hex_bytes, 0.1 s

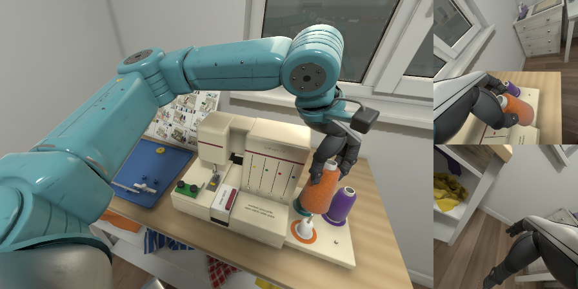R 441 663 -141, 0 100 0, 68 0 74, 96, tips 15 -12 123, 21 106 124, 4 106 125. L 212 261 249, -6 98 -18, -90 -13 -42, 37, tips 15 -20 124, 24 -72 125, 6 -72 125. Base. Head 43 37. Camera 1340, 0 60 80, 100 0 0

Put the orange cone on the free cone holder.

8008008008008008000008008008008008008008008008007C87748E187D77C81AC32800800800800800800800800800800800800800800
